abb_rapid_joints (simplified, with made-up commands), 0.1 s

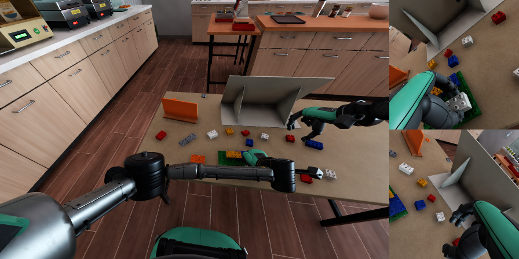R joints 20 50 1 109 62 -77 -10, 511 -326 878, 0 1 -100, 89 45 1, 42, tips 15 18 124, 24 75 125, 6 75 125, -10 40 66, -22 39 60. L joints 57 -8 -85 84 10 -95 89, 407 -183 759, 0 0 -100, -100 -7 0, 25, tips 15 -27 124, 24 -66 125, 7 -67 125, -10 -42 56, -22 -42 51. Torso joints 218. Base. Head 7 40. Camera 151 10 1264, 65 9 -75, 12 -99 -2
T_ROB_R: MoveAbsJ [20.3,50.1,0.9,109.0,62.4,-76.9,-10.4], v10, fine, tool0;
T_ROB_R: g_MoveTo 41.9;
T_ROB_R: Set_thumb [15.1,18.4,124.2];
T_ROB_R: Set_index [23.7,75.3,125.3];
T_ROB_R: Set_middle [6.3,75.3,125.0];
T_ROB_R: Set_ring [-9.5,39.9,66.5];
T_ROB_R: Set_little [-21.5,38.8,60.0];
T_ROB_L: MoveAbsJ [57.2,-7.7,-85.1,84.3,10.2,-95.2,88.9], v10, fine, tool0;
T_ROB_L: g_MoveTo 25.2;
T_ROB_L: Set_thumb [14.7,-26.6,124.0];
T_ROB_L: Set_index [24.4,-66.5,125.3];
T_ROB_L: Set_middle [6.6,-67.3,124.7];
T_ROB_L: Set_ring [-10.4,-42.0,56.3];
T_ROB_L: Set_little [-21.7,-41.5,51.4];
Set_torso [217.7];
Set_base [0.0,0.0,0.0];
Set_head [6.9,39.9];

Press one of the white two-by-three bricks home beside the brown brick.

T_ROB_R: MoveAbsJ [20.3,50.1,0.9,109.0,62.4,-77.0,-10.4], v10, fine, tool0;
T_ROB_R: g_MoveTo 41.8;
T_ROB_R: Set_thumb [14.7,18.2,124.3];
T_ROB_R: Set_index [23.6,75.0,125.3];
T_ROB_R: Set_middle [6.3,75.2,125.1];
T_ROB_R: Set_ring [-9.6,39.9,66.6];
T_ROB_R: Set_little [-20.7,39.0,59.3];
T_ROB_L: MoveAbsJ [57.6,-5.9,-85.7,85.9,11.3,-94.4,91.2], v80, fine, tool0;
T_ROB_L: g_MoveTo 10.2;
T_ROB_L: Set_thumb [20.7,-63.6,108.1];
T_ROB_L: Set_index [21.3,-46.0,118.2];
T_ROB_L: Set_middle [5.5,-49.4,116.7];
T_ROB_L: Set_ring [-10.4,-43.0,55.3];
T_ROB_L: Set_little [-21.1,-41.1,51.6];
Set_base [0.1,0.0,0.0];
